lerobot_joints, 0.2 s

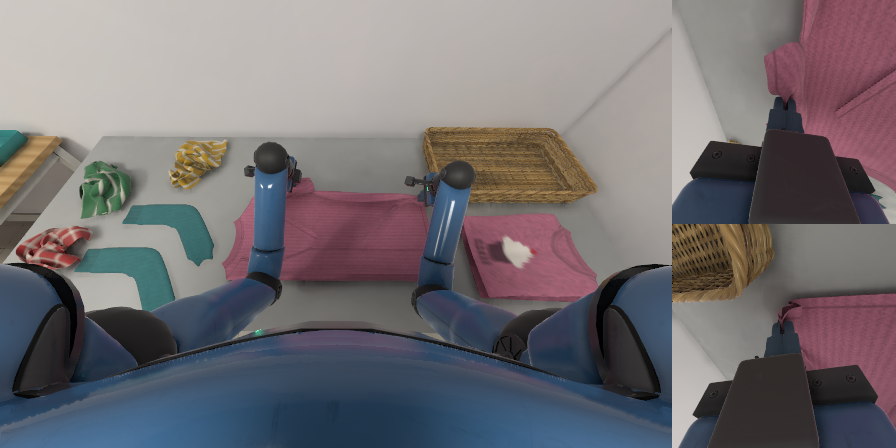R joints 12 15 113 5 -105 80, 564 -299 861, 39 0 -92, -92 0 -39, 3. L joints -10 20 115 -5 -109 -92, 584 148 916, 45 0 -89, -88 16 -45, 4. Torso joints 577. Base. Head 0 60. Camera 97 0 1486, 50 0 -87, 0 -100 0
{"right_j1.pos": 11.8, "right_j2.pos": 15.2, "right_j3.pos": 112.6, "right_j4.pos": 4.7, "right_j5.pos": -104.9, "right_j6.pos": 80.4, "right_grip.pos": 4, "left_j1.pos": -9.6, "left_j2.pos": 20.2, "left_j3.pos": 115.5, "left_j4.pos": -4.5, "left_j5.pos": -109.0, "left_j6.pos": -92.0, "left_grip.pos": 4, "t1.pos": 577.3, "forward.pos": 0.0, "left.pos": 0.0, "turn_left.pos": 0.0, "pan.pos": 0.1, "tilt.pos": 60.0}

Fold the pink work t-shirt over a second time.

{"right_j1.pos": 12.5, "right_j2.pos": 11.8, "right_j3.pos": 116.8, "right_j4.pos": 5.5, "right_j5.pos": -102.8, "right_j6.pos": 80.0, "right_grip.pos": 5, "left_j1.pos": -10.8, "left_j2.pos": 15.0, "left_j3.pos": 123.6, "left_j4.pos": -5.9, "left_j5.pos": -109.0, "left_j6.pos": -84.9, "left_grip.pos": 0, "t1.pos": 577.3, "forward.pos": 0.1, "left.pos": -0.2, "turn_left.pos": 0.0, "pan.pos": 0.2, "tilt.pos": 60.0}
